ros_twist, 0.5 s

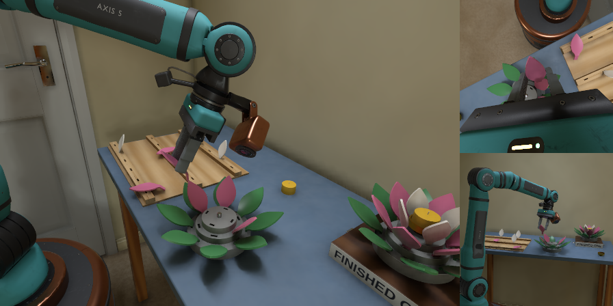R 422 -357 164, -39 18 -90, 31 95 6, 38. Camera 204 -792 406, 56 71 -42, 79 -61 2

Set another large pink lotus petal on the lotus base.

twist: {linear: {x: -0.010, y: -0.060, z: -0.108}, angular: {x: -0.03, y: 0.06, z: -0.04}}
gripper: {position: 0.036}
